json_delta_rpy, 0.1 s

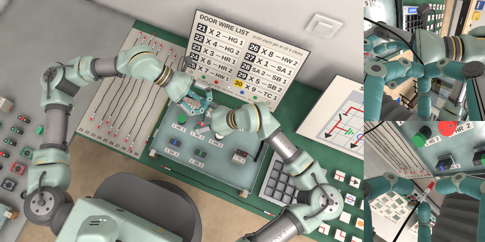R 462 -44 206, -11 59 -80, -89 -41 -18, 31, tips 0 -23 132, 21 12 132, -20 12 132. L 487 -44 335, 1 -85 -53, 58 -43 69, 0, tips 0 6 133, 6 -4 134, -7 -4 134. Base. Camera 191 -98 1196, 24 11 -96, 41 -91 0

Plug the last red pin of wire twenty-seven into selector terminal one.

{"right": {"grip": 0.16, "thumb": {"thumb_x": 0.0, "thumb_y": -1.2, "thumb_z": 1.9}, "index": {"index_x": 1.8, "index_y": 1.3, "index_z": 2.4}, "middle": {"middle_x": -1.7, "middle_y": 1.3, "middle_z": 2.4}}}
